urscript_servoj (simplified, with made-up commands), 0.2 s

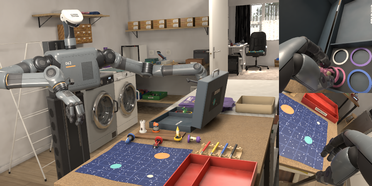R joints 31 83 -33 126 58 -62 45, 562 -297 183, 1 -1 -100, 99 16 1, 34, tips 17 21 124, 26 72 125, 6 72 125, -13 40 67. L joints 16 64 4 58 91 -73 -60, 516 608 67, 1 1 -100, -86 51 -1, 23, tips 17 -27 123, 25 -65 124, 6 -67 124, -14 -42 56. Torso joints 638. Base. Camera 1761 -885 546, -77 61 -19, 63 78 -5
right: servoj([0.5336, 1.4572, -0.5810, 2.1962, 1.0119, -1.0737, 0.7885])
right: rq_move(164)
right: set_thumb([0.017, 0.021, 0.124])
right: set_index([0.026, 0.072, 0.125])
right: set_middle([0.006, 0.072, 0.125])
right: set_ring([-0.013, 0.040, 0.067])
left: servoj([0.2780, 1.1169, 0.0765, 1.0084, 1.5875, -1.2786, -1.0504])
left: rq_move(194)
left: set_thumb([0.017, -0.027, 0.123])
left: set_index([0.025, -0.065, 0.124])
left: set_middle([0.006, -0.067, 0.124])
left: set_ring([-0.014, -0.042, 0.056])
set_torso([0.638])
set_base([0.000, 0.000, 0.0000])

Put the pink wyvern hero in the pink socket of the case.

right: set_index([0.025, 0.072, 0.125])
left: servoj([0.2727, 1.1064, 0.0753, 1.0036, 1.5845, -1.2690, -1.0609])
left: rq_move(233)
left: set_thumb([0.018, -0.036, 0.121])
left: set_index([0.025, -0.061, 0.123])
left: set_middle([0.006, -0.062, 0.122])
left: set_ring([-0.013, -0.042, 0.057])
set_base([0.000, 0.000, -0.0001])
